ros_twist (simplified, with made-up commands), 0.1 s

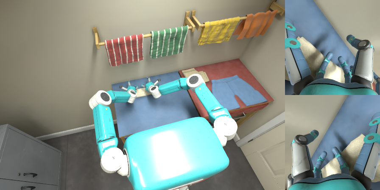R 645 -44 844, 83 10 -55, -56 24 -79, 47, tips 0 -52 124, 98 0 107, 0 8 121, -32 0 123. L 647 91 844, 81 -12 -58, 59 10 80, 47, tips 0 53 124, 97 0 107, 0 -8 121, -31 0 123. Base. Camera -126 147 1868, 55 -10 -83, -25 -97 -5

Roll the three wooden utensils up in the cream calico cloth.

right_twist: {linear: {x: 0.040, y: -0.008, z: 0.003}, angular: {x: 0.00, y: 0.00, z: 0.00}}
right_gripper: {position: 0.051}
right_thumb: {thumb_x: 0.000, thumb_y: 0.000, thumb_z: 0.000}
right_index: {index_x: 0.000, index_y: 0.000, index_z: 0.000}
right_middle: {middle_x: 0.000, middle_y: 0.000, middle_z: 0.000}
right_ring: {ring_x: 0.000, ring_y: 0.000, ring_z: 0.000}
left_twist: {linear: {x: 0.037, y: -0.004, z: -0.004}, angular: {x: 0.00, y: 0.00, z: 0.00}}
left_gripper: {position: 0.052}
left_thumb: {thumb_x: 0.000, thumb_y: 0.000, thumb_z: 0.000}
left_index: {index_x: 0.000, index_y: 0.000, index_z: 0.000}
left_middle: {middle_x: 0.000, middle_y: 0.000, middle_z: 0.000}
left_ring: {ring_x: 0.000, ring_y: 0.000, ring_z: 0.000}
cmd_vel: {linear: {x: 0.000, y: 0.000}, angular: {z: 0.00}}
